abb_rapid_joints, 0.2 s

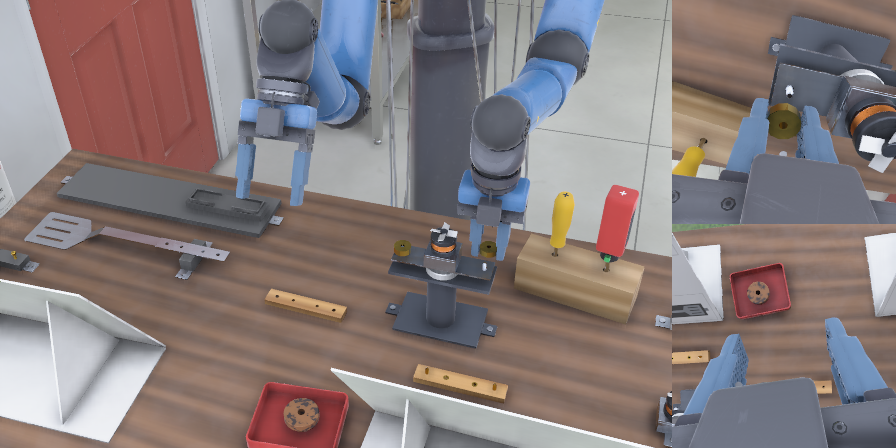R joints 25 22 124 0 -111 -2, 540 -428 320, 51 -24 -82, -39 -92 3, 66. L joints -35 38 71 0 -109 9, 541 -110 165, 0 0 -100, -44 -90 0, 27. Torso joints 804. Base. Camera 1454 -437 1009, -77 8 -64, 15 99 -5
T_ROB_R: MoveAbsJ [24.7,21.8,123.5,-0.3,-110.7,-2.3], vmax, fine, tool0;
T_ROB_R: g_MoveTo 66.0;
T_ROB_L: MoveAbsJ [-35.2,37.7,70.7,0.2,-108.5,8.9], vmax, fine, tool0;
T_ROB_L: g_MoveTo 26.9;
Set_torso [803.5];
Set_base [0.0,0.0,0.0];

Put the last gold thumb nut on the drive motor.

T_ROB_R: MoveAbsJ [24.7,21.7,123.7,-0.3,-110.8,-2.3], vmax, fine, tool0;
T_ROB_L: MoveAbsJ [-35.1,40.4,66.3,0.1,-106.9,10.2], vmax, fine, tool0;
T_ROB_L: g_MoveTo 19.2;
Set_base [0.0,-0.1,0.0];
